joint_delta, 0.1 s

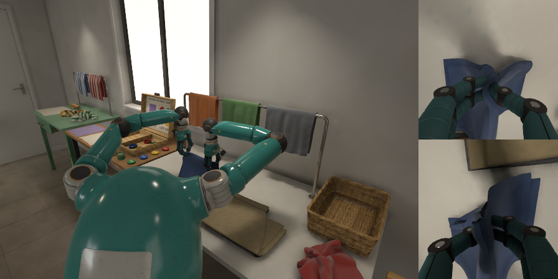R joints 122 80 -71 122 -77 95 108, 447 -208 143, 9 -6 -99, -78 61 -10, 3, tips 0 -10 143, 12 10 144, -12 10 144. L joints 135 32 -81 67 -75 90 27, 572 -50 167, 8 -6 -99, 79 -61 10, 0, tips 0 8 142, 12 -7 145, -12 -8 145. Torso joints 360. Base. Camera -564 -257 695, 93 6 -36, 7 -100 0

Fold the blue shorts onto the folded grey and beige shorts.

R528496513494511531506497t500524485i500481491m500481491 L518512511505502505502500t500477486i500521489m500520490
